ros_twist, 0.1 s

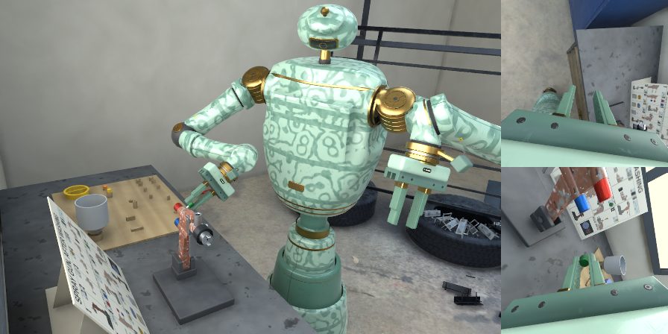R 439 -174 174, 79 -28 -54, 43 -38 82, 16. L 416 403 332, 34 0 -94, 72 -64 26, 34. Base. Camera 1148 578 708, -74 -56 -37, -62 78 4

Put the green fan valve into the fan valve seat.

right_twist: {linear: {x: 0.054, y: 0.217, z: 0.035}, angular: {x: -0.55, y: -0.41, z: 0.23}}
right_gripper: {position: 0.000}
left_twist: {linear: {x: 0.000, y: 0.000, z: 0.000}, angular: {x: 0.00, y: 0.00, z: 0.00}}
left_gripper: {position: 0.034}
cmd_vel: {linear: {x: 0.000, y: 0.000}, angular: {z: 0.00}}
